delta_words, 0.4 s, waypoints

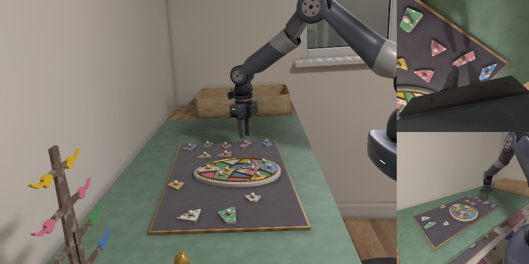R 143 425 1381, 0 100 0, 71 0 71, 24. Base. Camera 484, -2 28 96, 100 8 0

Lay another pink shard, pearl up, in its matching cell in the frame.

R down 10 away 6 ccw 1 B500500500
